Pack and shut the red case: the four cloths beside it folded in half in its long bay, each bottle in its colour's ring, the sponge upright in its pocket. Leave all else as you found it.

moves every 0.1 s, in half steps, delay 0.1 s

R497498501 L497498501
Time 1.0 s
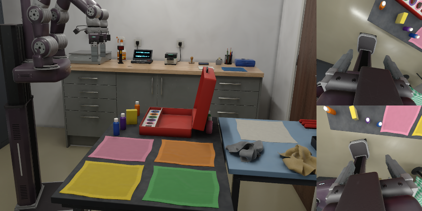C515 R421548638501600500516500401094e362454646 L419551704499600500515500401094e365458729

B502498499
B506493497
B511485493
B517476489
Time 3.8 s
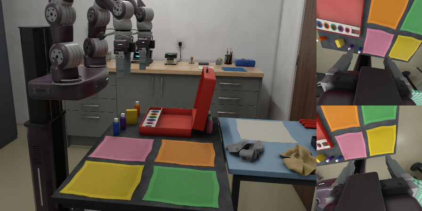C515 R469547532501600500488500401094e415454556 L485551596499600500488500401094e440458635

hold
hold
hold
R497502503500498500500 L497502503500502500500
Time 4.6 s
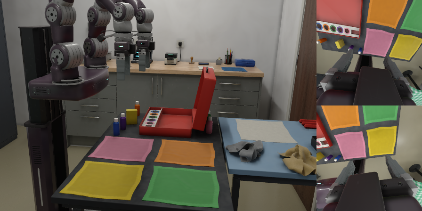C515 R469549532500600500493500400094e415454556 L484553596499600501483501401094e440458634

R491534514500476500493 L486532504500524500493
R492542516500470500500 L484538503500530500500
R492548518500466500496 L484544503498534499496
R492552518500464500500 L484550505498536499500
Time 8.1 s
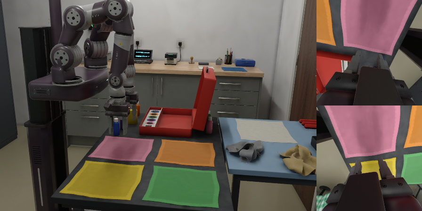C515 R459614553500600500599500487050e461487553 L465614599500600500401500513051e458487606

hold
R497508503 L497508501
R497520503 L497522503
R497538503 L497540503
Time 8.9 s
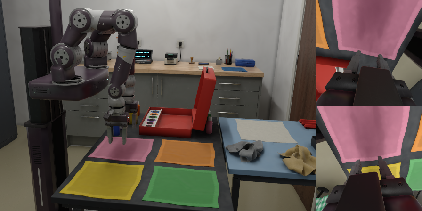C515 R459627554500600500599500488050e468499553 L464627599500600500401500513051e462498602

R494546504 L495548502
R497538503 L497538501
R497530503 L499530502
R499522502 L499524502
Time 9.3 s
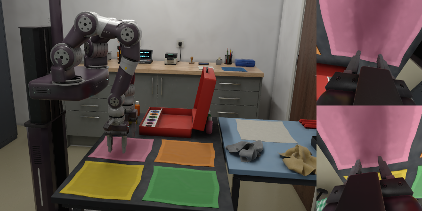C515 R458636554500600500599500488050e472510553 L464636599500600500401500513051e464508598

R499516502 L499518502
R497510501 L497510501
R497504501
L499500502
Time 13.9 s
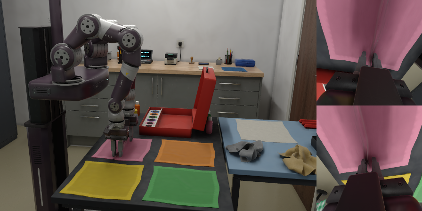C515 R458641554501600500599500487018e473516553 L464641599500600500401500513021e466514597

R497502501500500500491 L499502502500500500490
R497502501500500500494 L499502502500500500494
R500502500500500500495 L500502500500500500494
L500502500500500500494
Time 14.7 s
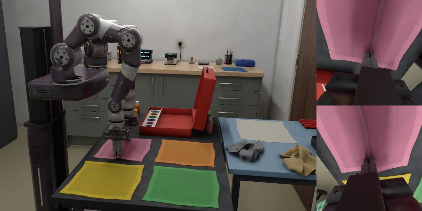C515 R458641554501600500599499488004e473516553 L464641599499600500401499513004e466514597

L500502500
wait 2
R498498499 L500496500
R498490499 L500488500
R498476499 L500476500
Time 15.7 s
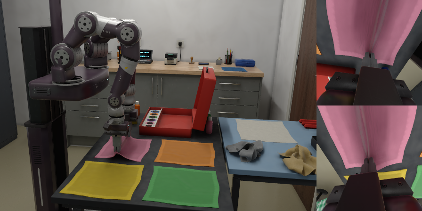C515 R458634554501600500599500487003e471508553 L464634599500600500401500513004e464507599

R499438502 L499438502
R499436502 L499438502
R497438501 L499438502501500498500
R502438501498502495500 L500436500500500494500
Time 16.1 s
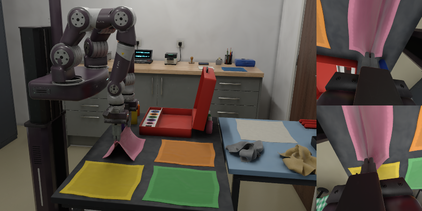C515 R458621554501600500599499487003e465494553 L464621599500600500401500513004e461494603

R504438499497502490500 L504436501499500489500
R509436499498500487500 L508438503501500485500
R509438499498500487500 L509442505501500485500
R509446499499500489500 L508448503500500487500
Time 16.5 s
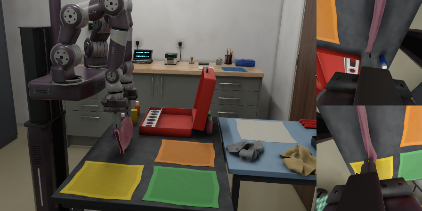C515 R459608554507600499599493487003e456481555 L465608599506600499401506513004e457481606

R506454500499500491500 L508458503499500489500
R506468500498500493500 L505472504
R504480499 L503482503501500496500
L501492503
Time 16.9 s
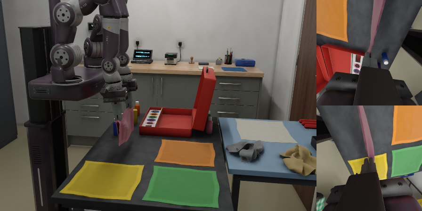C515 R461598554513599498598486487003e446472555 L467599599513599498402513513004e452473610

R500496500
hold
hold
hold
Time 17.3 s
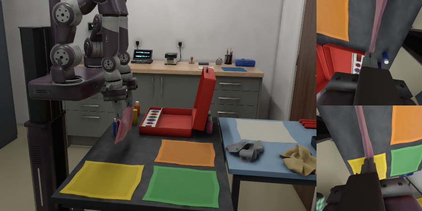C515 R461597554514599498598486487003e445471555 L467598599514599498402514513004e451472610

hold
hold
hold
hold
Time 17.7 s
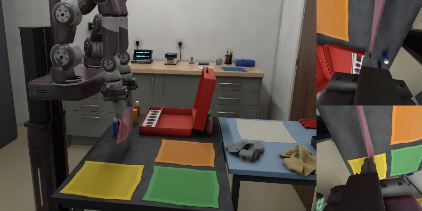C515 R461597554514599498598486487003e445471555 L467598599514599498402514513004e451472610

hold
hold
hold
hold
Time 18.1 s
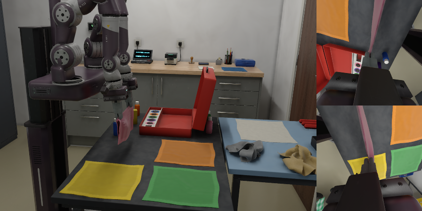C515 R461597554514599498598486487003e445471555 L467598599514599498402514513004e451472610

hold
hold
hold
hold
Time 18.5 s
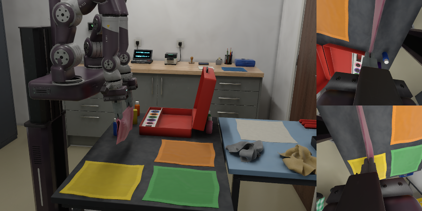C515 R461597554514599498598486487003e445471555 L467598599514599498402514513004e451472610

hold
hold
hold
hold
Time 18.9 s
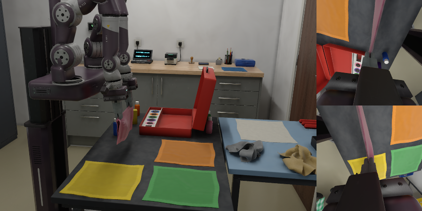C515 R461597554514599498598486487003e445471555 L467598599514599498402514513004e451472610

hold
hold
hold
hold
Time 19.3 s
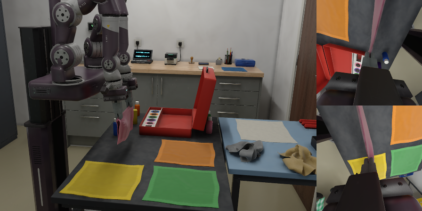C515 R461597554514599498598486487003e445471555 L467598599514599498402514513004e451472610

hold
hold
hold
R502498501 L501496503
R506496500499500502500 L506496500499500497500
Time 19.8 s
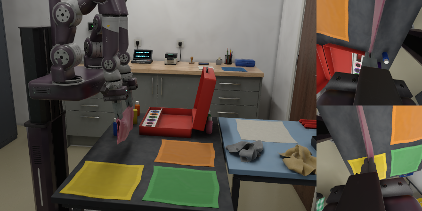C515 R461597554514599498598486487003e445471555 L467598599514599498402514513004e451472611

R515494499500500506500 L513494498499500496500
R522492497501500509500 L522492497501500492500
R526492498502500511500e534494495 L528490497499500491500
R530490500502500511500e555490494 L529490495499500491500e502498505
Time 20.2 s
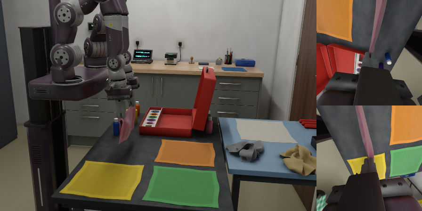C515 R466596553508600499599492487003e448470555 L472596598518598498403518513004e452472611

R538492500501500511500e552494497 L538490494498500489500e504502508
R549492500501500509500 L550490496498500487500e509504510
R563490501500500506500 L561490500498500487500e518506515
R576488507 L574486506500500487500e528506518
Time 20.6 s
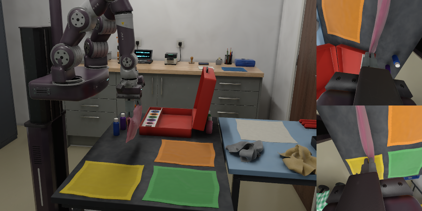C515 R474595553501600500599499487003e455470554 L480595597525597497404525513004e453472613

R582488513 L582488513498500487500e533506522
R586490519 L586488521498500487500e536508525
R578492527 L578492527498500487500e531508526
R563494532 L565492533500500487500e527508526
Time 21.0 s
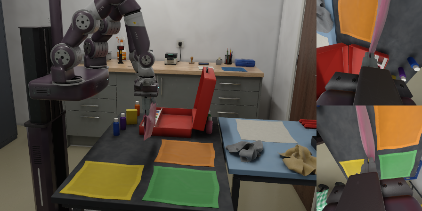C515 R491593556500600500599500487003e460473556 L497593599533594495406533513004e459473617

R549496542500500494500 L551494543499500489500e524504527
R541498552499500491500 L541496554499500491500e526502534
R537498565499500491500 L536498567e526500541
R535498576499500491500 L535498577499498496500e525500549
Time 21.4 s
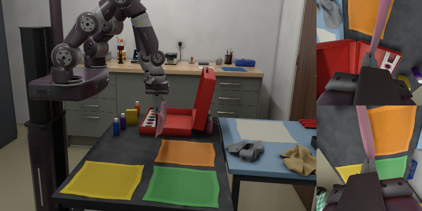C515 R503592567504600499599496487003e463476564 L509593611539592495409539512004e466474626

R533498583499500489500 L532498585500498494500e525500555
R531500589499500489500 L531500589500500494500
R530498591499500489500 L528500590
R529498588501500492500 L528498590502500494500e521504562
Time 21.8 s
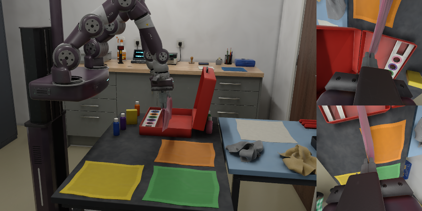C515 R509592582510599498599490487003e464478572 L515593626541591494410542512004e470474635

R528498586501500490500 L526498589502500494500e517504561
R526500585500500487500 L525498587e515506560
R524500584498500487500 L524500584501500496500e513506561
R523500586498498487500 L523500586e511508561
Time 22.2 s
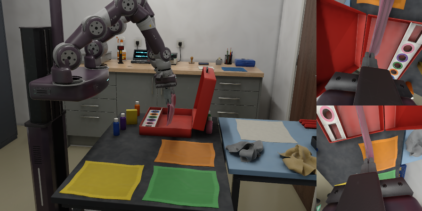C515 R516592603518598497597482487003e464483585 L522593646544590494411544512004e474475651

R524502584499498485500 L523500588501500496500
R523502582499500485500 L523500586501500496500
R523504575501500485500e501518528 L525502576501500496500e498518550
R526504566500500487500e505530540 L526502566501498496500e502518543
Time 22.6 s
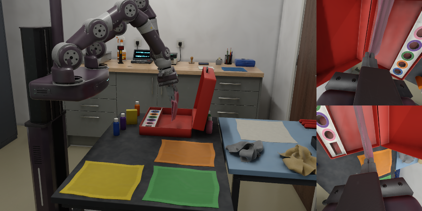C515 R521593620527596496595473487003e464489595 L527594664546589493412546512004e475477663

R529510552498500489500 L530508555e511520536
R533516541498500489500 L536512544e521526531
R535524529499500489500 L535520533503500499500e524534523
R537528521501500492500 L536524525
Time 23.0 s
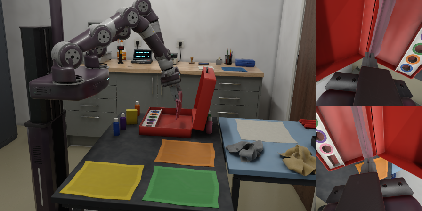C515 R527596629533594495594467488003e465495600 L533597673546588493412547511004e478481668

R533526515500500494500 L532522517
R526522509 L528518512
R518516504499500496500 L518514508
R513512500 L511508504
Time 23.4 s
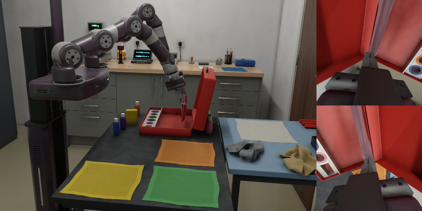C515 R534601633536593495592464488003e469505603 L540602677546588494412547512004e483488671

L504504501
R501502496
R499498497501500498500
L498496499
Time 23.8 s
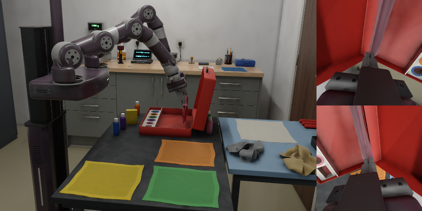C515 R535602633537593495592463488003e469507604 L541603677547588494412547511004e483490672

R497498497
hold
hold
hold
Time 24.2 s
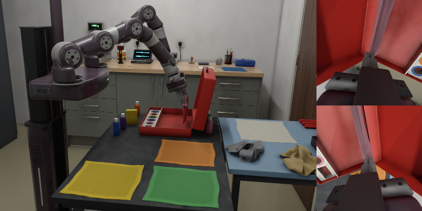C515 R535602633537593495592463488003e469507604 L541603677547588494412547511004e483489672

hold
hold
R501500496 L501500498
R504502495 L505502498
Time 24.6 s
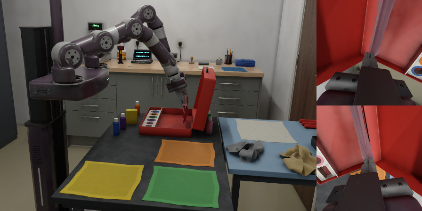C515 R536602633537593495592463488003e469507604 L541603677547588494412547511004e484490672

R510508495 L511508498
R515512494 L515512499
R519518494 L520516498502500501500
R520522492 L520518498
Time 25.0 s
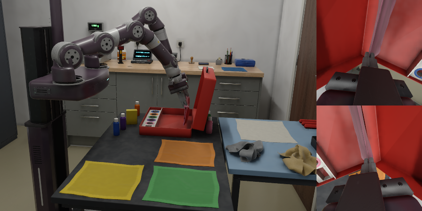C515 R538605633537593495592463488003e470510603 L544606677546588494412547512004e485492671

R513526492 L513524498501500503500
R504528495 L504528499
R488530498 L489528501
R473532499 L473530504501498503500
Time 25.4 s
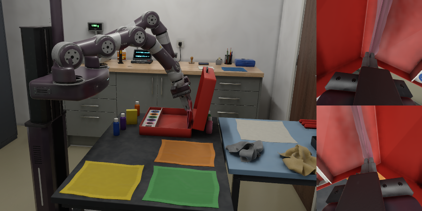C515 R541610633537593495592463487003e473516603 L547611676545589494412545512004e488497671

R462532500 L465528505
R460530501 L460528505
R460530499 L460528505500500500500
R462528500 L462530506
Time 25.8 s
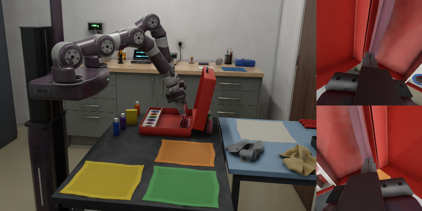C515 R533618634537593495592462488003e471517606 L539618678544590494411544511004e489501674

R462528500 L463530504501500503500
R462530500 L465528505
R462530500 L465526505
R462530500 L463528504502500501500
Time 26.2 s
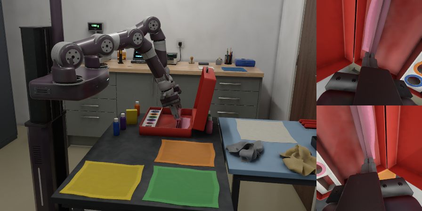C515 R526624635537593496592462488003e469518608 L532625678542590494410543512004e490505676

R462528500 L465528505502500501500
R462530500 L465528505501500503500
R464530500 L465528505
R466530499498500499500 L466528505
